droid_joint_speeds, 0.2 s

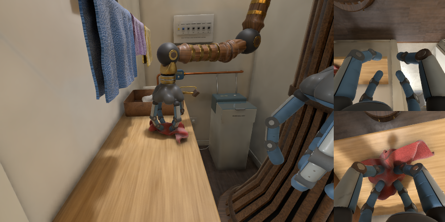R joints -13 8 -16 83 1 -89 -7, 552 -8 890, 4 0 -100, 81 58 3, 42, tips 0 -31 178, 29 0 178, 0 31 178, -33 0 178. L joints 9 -34 22 131 20 -82 -70, 317 408 1004, 31 0 -95, -67 71 -22, 59, tips 0 40 179, 40 0 179, 0 -39 179, -39 0 179. Torso joints 667. Base. Camera 534 632 1202, 3 -93 -36, -100 -2 -3

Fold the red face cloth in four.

[-0.09, -0.08, -0.04, 0.10, 0.00, -0.04, 0.28, 0.78, 0.000, 0.000, 0.000, 0.000, 0.000, 0.000, 0.000, 0.000, 0.000, 0.000, 0.000, 0.000, 0.00, 0.00, 0.00, 0.00, 0.00, 0.00, 0.00, 0.69, 0.000, 0.000, 0.000, 0.000, 0.000, 0.000, 0.000, 0.000, 0.000, 0.000, 0.000, 0.000, 0.000, 0.000, 0.000, 0.00]
